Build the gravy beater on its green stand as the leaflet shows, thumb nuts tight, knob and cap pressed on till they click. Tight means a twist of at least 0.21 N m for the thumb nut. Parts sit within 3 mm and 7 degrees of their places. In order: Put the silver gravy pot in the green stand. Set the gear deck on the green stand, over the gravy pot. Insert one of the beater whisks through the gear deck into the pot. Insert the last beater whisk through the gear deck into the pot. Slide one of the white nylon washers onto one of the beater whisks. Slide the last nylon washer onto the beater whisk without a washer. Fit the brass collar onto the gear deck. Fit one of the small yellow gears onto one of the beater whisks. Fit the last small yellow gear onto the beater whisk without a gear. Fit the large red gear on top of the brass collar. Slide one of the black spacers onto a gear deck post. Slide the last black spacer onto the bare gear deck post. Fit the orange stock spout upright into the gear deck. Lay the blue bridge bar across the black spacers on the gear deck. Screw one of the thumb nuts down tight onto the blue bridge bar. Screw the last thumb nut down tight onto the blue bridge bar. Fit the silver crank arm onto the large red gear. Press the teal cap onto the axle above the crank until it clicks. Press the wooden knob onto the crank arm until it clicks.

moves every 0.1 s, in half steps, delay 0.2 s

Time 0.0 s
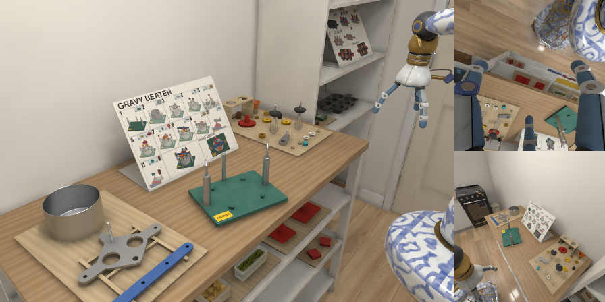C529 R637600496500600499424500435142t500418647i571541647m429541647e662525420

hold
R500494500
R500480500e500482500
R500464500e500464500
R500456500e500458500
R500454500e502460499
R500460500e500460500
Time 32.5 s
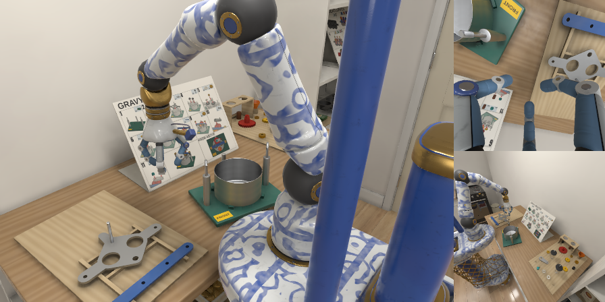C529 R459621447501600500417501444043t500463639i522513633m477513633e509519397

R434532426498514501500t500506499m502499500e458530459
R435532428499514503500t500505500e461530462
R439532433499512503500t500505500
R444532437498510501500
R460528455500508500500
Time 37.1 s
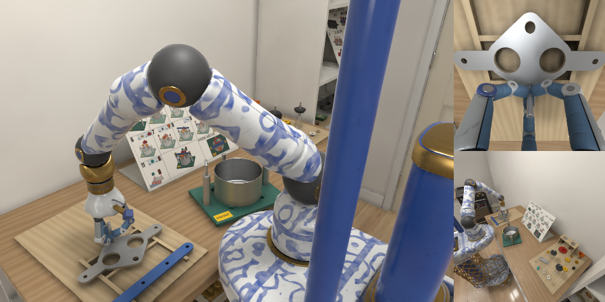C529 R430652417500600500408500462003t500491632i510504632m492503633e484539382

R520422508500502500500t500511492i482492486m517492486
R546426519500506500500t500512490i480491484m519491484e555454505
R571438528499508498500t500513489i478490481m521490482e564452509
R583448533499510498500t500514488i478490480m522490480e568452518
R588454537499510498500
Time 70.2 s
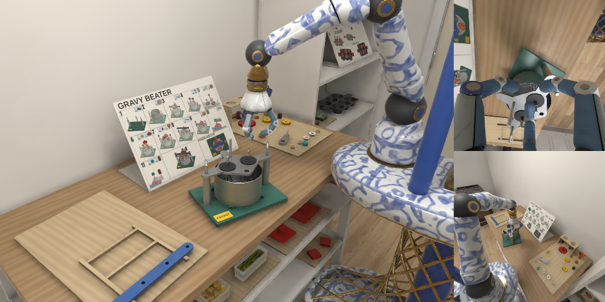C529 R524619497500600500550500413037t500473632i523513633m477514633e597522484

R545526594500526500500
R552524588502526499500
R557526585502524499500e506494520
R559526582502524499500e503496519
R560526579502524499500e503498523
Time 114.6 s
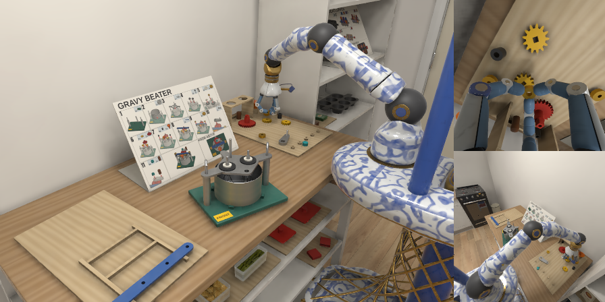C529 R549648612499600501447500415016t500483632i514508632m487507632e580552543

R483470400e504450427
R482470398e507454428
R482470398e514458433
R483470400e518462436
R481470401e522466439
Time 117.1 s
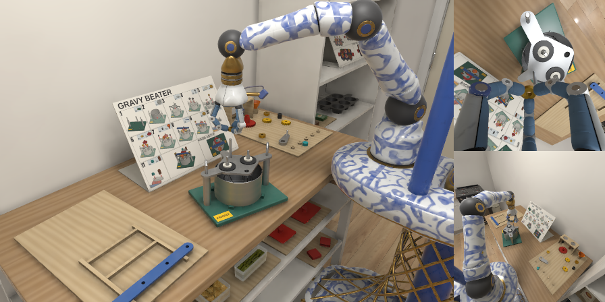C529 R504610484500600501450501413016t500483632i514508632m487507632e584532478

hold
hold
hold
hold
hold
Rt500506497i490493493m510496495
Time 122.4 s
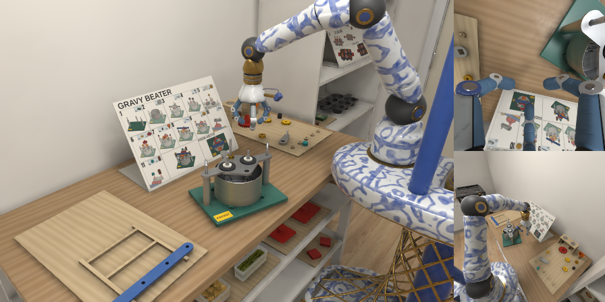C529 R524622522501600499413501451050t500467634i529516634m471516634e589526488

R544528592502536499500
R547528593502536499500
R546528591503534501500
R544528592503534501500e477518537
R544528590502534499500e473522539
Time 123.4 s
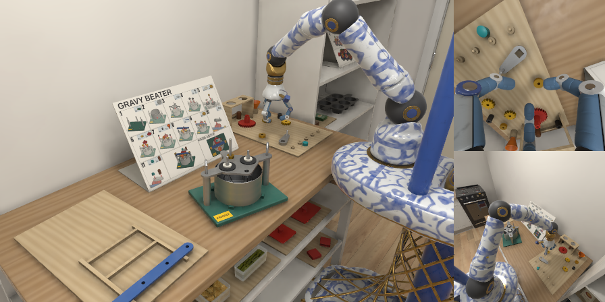C529 R549638573501600499401501516050t500467634i529516634m471516634e580533510

R545530589501534502500
R543530590501534502500e489544565
R541530585503532501500
R538530575503530501500
R528524553501522502500
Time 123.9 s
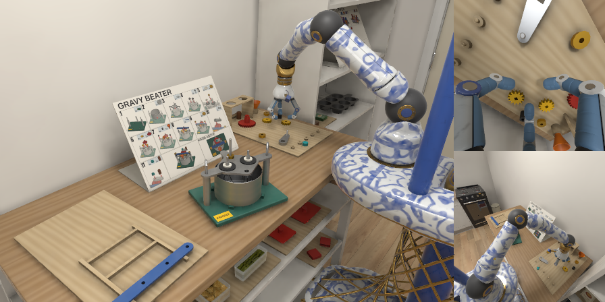C529 R562647598500600499413501548050t500467634i529516634m471516634e576544528

R515520533501512502500
R506512515502506499500
R503504505
hold
hold
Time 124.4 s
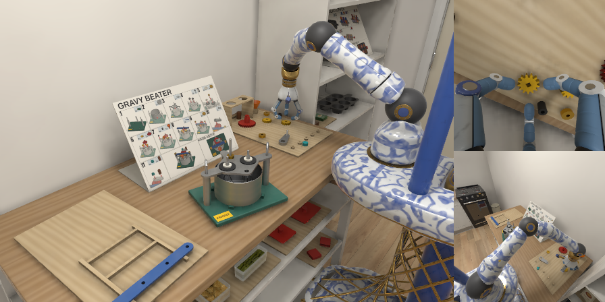C529 R568653611500600500423500563050t500467634i529516634m471516634e576552539

hold
R502514499
R503530501
R503532501
R501528502
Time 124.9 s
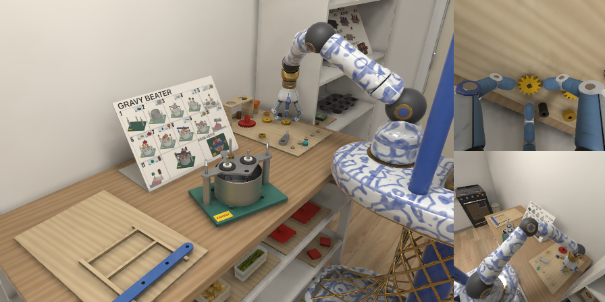C529 R569655611500600500423500563050t500467634i529516634m471516634e576553540

R500516500
hold
R499502498
hold
Rt500503499i498499499m502499499
Rt500506499i496498499m504498499
R500502500t500505499
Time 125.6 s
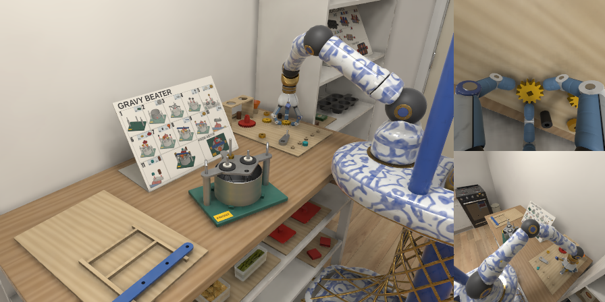C529 R569660611500600500423500563050t500467634i528516634m471516634e576555541

Ri496497499m503498499
Ri495497500m505497500
Rt500504500i499500500m501500500
Rt500505499i498499499m503499499
Rt500507497i493496496m507496496
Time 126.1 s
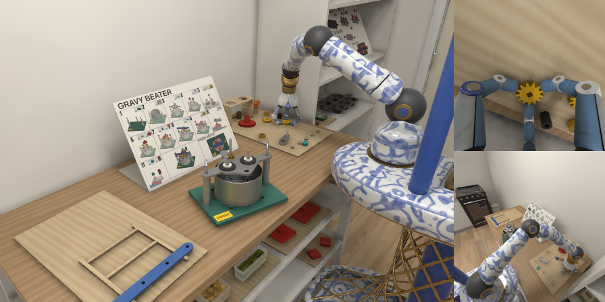C529 R569660611500600500423500563040t500472633i524513633m475514633e575556541

Rt500509495i489493493m511493493
Ri489493493m511493493
Ri489495494m511493494
Ri489496495
hold
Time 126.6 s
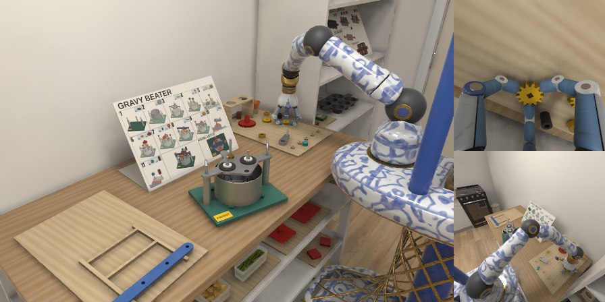C529 R569660611500600500423500563037t500475632i523512631m476514632e575556541

hold
R500478500
R500458496e502480483
R492450477500504500500e498472467
R482446458500510500500e497462452
R470450432500516500500e495458435
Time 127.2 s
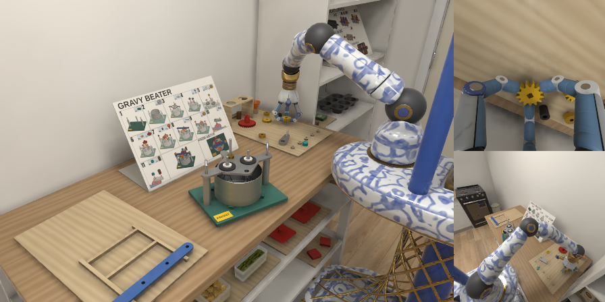C529 R569654610500600500423500564036t500475632i523512632m476514632e576553540

R464458415498520501500i489497495e493458422
R462462407497522499500
R460464404499522498500
R460464404499520498500
R458464404497522499500i488498495m510493495
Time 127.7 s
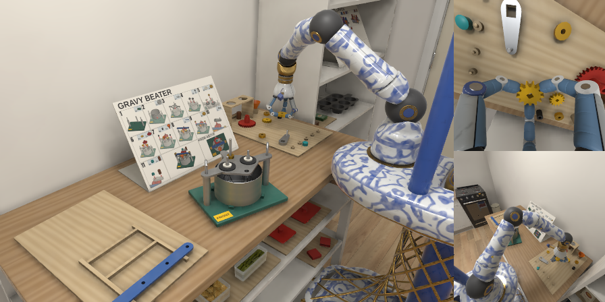C529 R559642589500600500435499576036t500475632i523512632m476514632e575542521

R459466406497522499500e511478422
R460466404500522500500e514482420
R459466402500522500500e519484424
R460466404497522499500e520488431
R459466406497520499500e522490434
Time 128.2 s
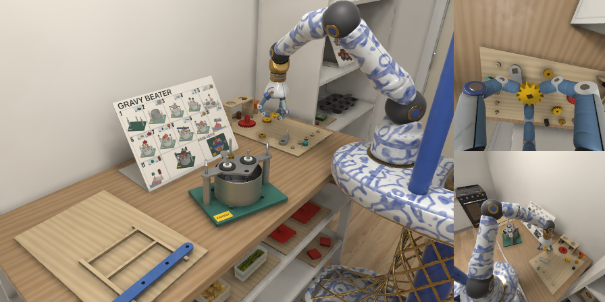C529 R548632563500600501452499588036t500475632i521513631m475514632e578533498

R459468406497520499500e522492439
R461468405497522499500e521496441
R460468404500522500500i491497496m512494494e523498440
R459468402500522500500e521502446
R461470405497522499500e517506450
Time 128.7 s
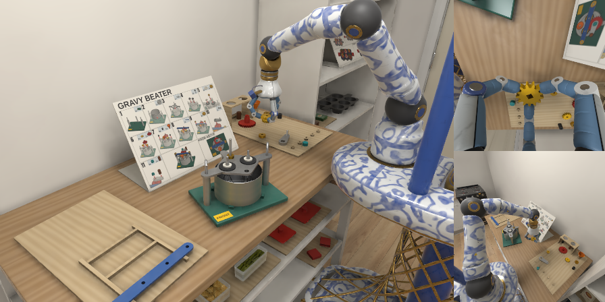C529 R536623536500600500472500596036t500475632i521513631m475514632e585531479

R459470406498522501500e514510454
R458472404498522501500e512514455
R459474402498520501500e507518458
R460476404498522501500
R460478404497522499500
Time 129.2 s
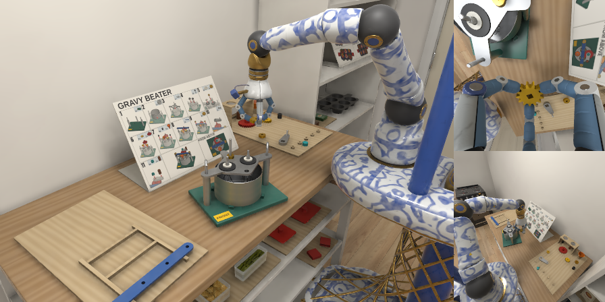C529 R525614509500600501493499600036t500475632i521513632m475514632e590533464

R458480400497522499500
R456488401498522501500
R459498402498522501500e487536466
R464518415500520500500
R470538430500516500500
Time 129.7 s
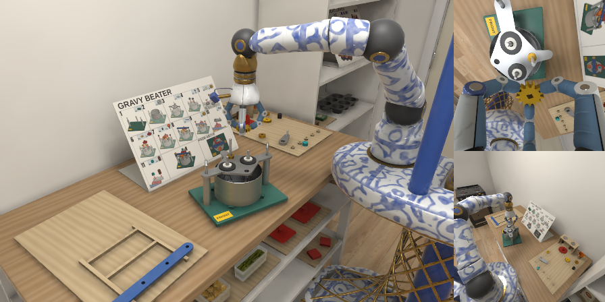C529 R513609482500600500514500599036t500475632i521513632m475514632e590539455

R484544461498508501500
R494538489
R500524500
R501508502
R501502502i490498496m512493494
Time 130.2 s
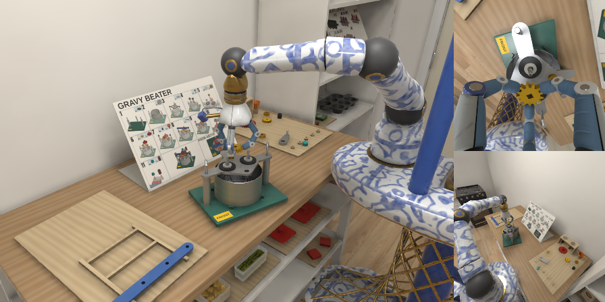C529 R507619469501600501524499597036t500475632i521513632m475514632e586548448

hold
hold
hold
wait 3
R489500497500504500500
R477504494499506498500
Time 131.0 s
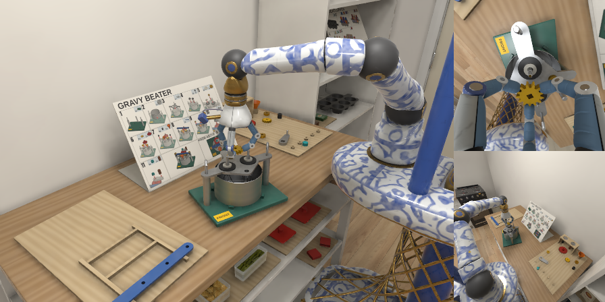C529 R507619469500600500523500597036t500475632i521513632m475514632e586548448

R474508494498506496500
R477510494498504496500
R486508496
R496508500498502501500
R500510500
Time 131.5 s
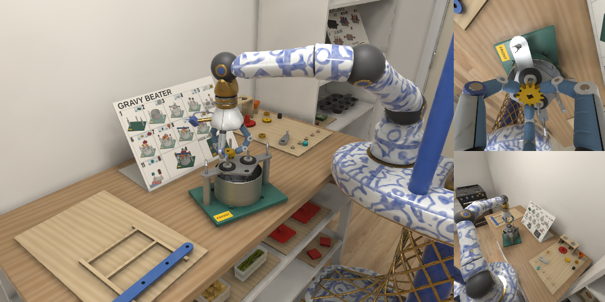C529 R502621468503600499528500596036t500475632i521513632m475514632e580552450

R502510499i491499497
R502514499
R500516500
R500514500e498512492
R501510502
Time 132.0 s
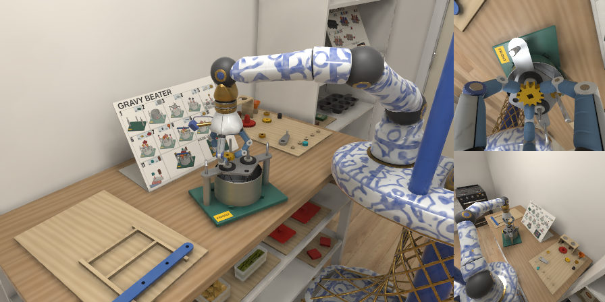C529 R502625468502600499528501596036t500476632i522514632m475514632e580553450

R500508500
R500506500
R500506500
R500506500
hold
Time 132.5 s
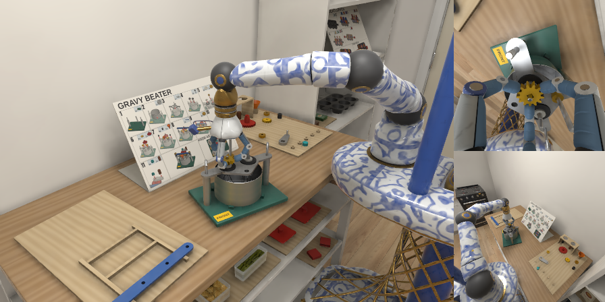C529 R502627468502600499528501596036t500476632i522514632m475514632e579555449

hold
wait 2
R503506501500498500500
R503510501500496500500
R500506500
R500502500
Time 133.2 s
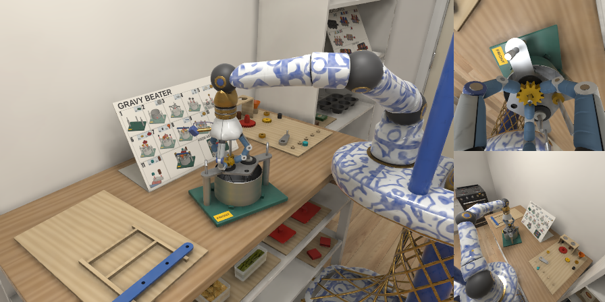C529 R502629468502600499528501596036t500476632i522514632m475514632e579555449

hold
hold
Rt500505498i493498497m510495496
R501502502t500502499i498499499m504498499
Rt500499500i501500500m499500500
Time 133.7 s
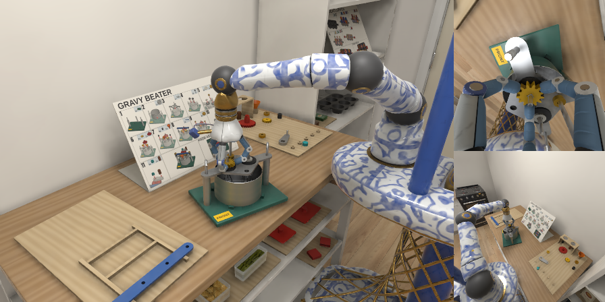C529 R502629468502600499527501596036t500476632i522514632m475515632e579556449

R500496500t500499500i501501500m499500500
R500478500t500498500i501502500m499501500
R500458500t500498500i502502500m499501500
R500444500t500494501i505503502m496502504
R502436504t500494502i506502502m496502504
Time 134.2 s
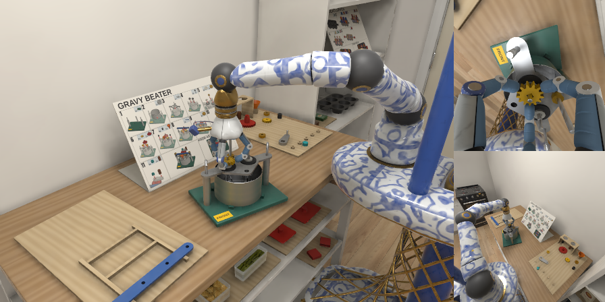C529 R502626468502600499527501596041t500473632i524515632m473516633e580555449

R510426515500494500500i504501502m498501502
R520422533502488499500t500498501m501499499e516466517
R536452558500480500500m501499498e523464513
R550490582500470500500
R555512591500466500500
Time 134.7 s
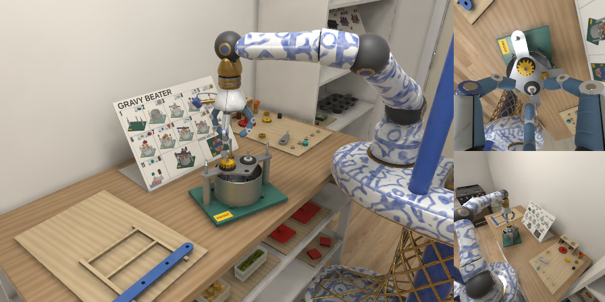C529 R505608473502600499520500598051t500467634i529517635m471517635e583547453

R556522592500466500500
R553528592502468499500e515472524
R549530592502468499500e508478528
R546532595502466499500e501478536
R541532598502466499500e493482542
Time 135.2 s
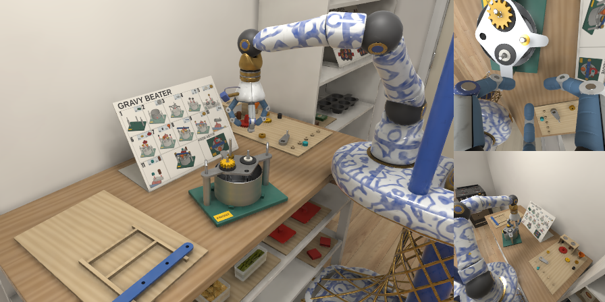C529 R520612498501600499489502599051t500467634i529517635m471517634e590536459

R537532598502466499500e486488546
R532530598503468501500e483492550
R529530602501468502500e478496552
R527530601501466502500
R524532600502466499500
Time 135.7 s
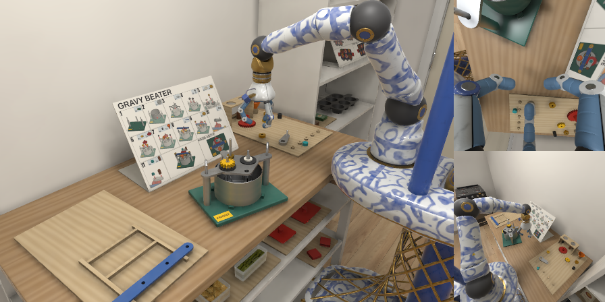C529 R531621525501600499457501590051t500467634i529517635m471517634e588531472

R524530600502468499500
R521530602501468502500
R519530603501468502500e469520569
R517532604501468502500e470526571
R517530604503466501500e474528575
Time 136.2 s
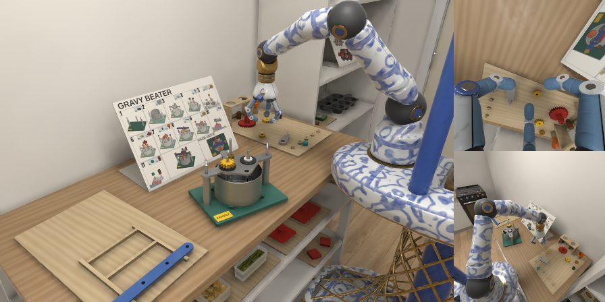C529 R538630553501600499431502572051t500467634i529517635m471517634e580533490

R517530604503466501500
R514530603501468502500
R514532603501468502500
R516532602501468502500
R516532602501468502500e496548582
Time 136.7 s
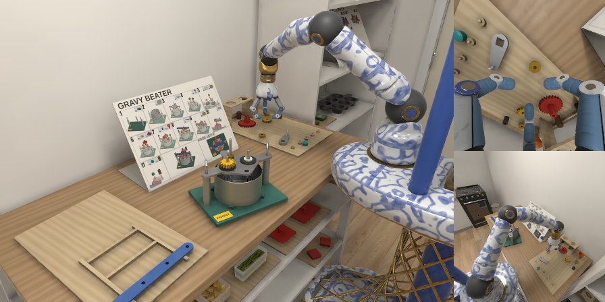C529 R542639582501600499412501547051t500467634i529517635m471517634e573542512

R514534603503468501500
R512534598503468501500
R511532589502470504500
R509528563502480504500
R505522538503488501500
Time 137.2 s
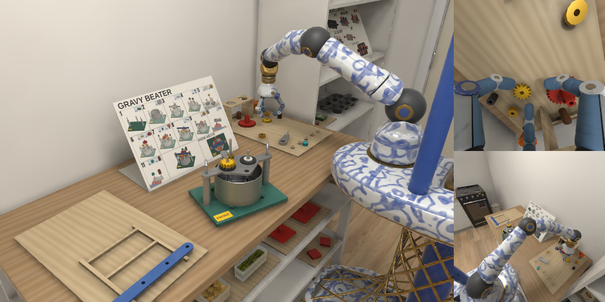C529 R547649610501600499402501518051t500467634i529517635m471517634e572556537

R500512516
R500504504
R501500502501500502500
hold
hold
